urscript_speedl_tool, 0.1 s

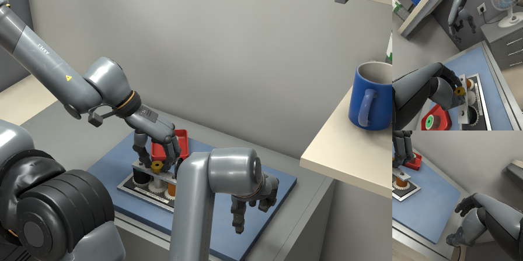R 111 768 786, 0 100 1, 51 -1 86, 60, tips 17 9 124, 27 85 125, 6 85 125, -13 40 66. L -79 780 954, 1 100 0, -99 1 16, 20, tips 17 -30 124, 25 -67 125, 6 -64 125, -13 -42 57. Camera 885, 1 59 81, 100 -1 0

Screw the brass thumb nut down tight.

speedl(in_tool([0.000, 0.000, 0.000, 0.00, 0.00, 0.00]), a=5) # right
rq_move(96) # right
set_thumb([0.000, 0.000, 0.000]) # right
set_index([0.000, 0.000, 0.000]) # right
set_middle([0.000, 0.000, 0.000]) # right
set_ring([0.000, 0.000, 0.000]) # right
speedl(in_tool([-0.014, -0.003, 0.002, -0.03, -0.11, 0.63]), a=5) # left
rq_move(242) # left
set_thumb([0.000, -0.010, 0.000]) # left
set_index([0.000, 0.000, 0.000]) # left
set_middle([0.000, 0.000, 0.000]) # left
set_ring([0.000, 0.000, 0.000]) # left
